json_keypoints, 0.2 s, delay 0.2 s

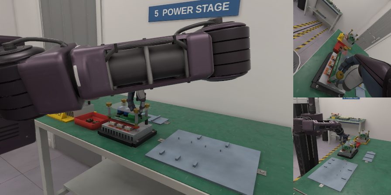R 443 -89 125, 0 -1 -100, 19 98 -1, 25, tips 12 21 104, 20 58 105, 5 58 105, -8 34 55, -18 33 49. Base. Camera -59 -476 324, 80 55 -24, 57 -82 2
{"arm": {"points": [443.5, -87.9, 245.0, 439.2, -111.3, 125.3, 447.5, -67.4, 124.8], "thumb": [12.1, 21.0, 104.1], "index": [19.9, 58.3, 105.2], "middle": [5.2, 58.3, 105.2], "ring": [-8.3, 33.6, 55.2], "little": [-18.2, 33.3, 49.2]}, "base": [0.0, 0.0, 0.000]}

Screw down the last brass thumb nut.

{"arm": {"points": [443.7, -88.0, 245.4, 449.4, -97.0, 125.3, 437.3, -78.2, 125.4], "thumb": [12.2, 26.6, 104.1], "index": [19.9, 51.5, 105.2], "middle": [5.2, 52.2, 105.3], "ring": [-8.4, 33.7, 54.9], "little": [-17.6, 33.3, 48.9]}, "base": [-0.1, 0.1, 0.000]}
